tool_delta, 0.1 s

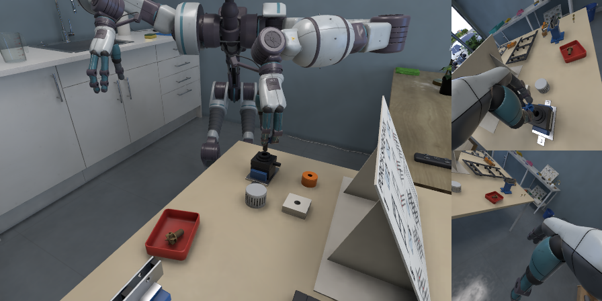R -386 257 921, 0 100 0, -11 0 -99, 119, tips 21 -14 152, 30 130 154, 6 130 155. L 117 354 701, 0 100 -1, -15 1 99, 15, tips 21 -40 153, 34 -76 155, 8 -74 154. Base. Camera 1240, 0 50 87, 100 0 0

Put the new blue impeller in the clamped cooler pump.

L502501505500500500485t504478493i498512496m500510496 B500500500
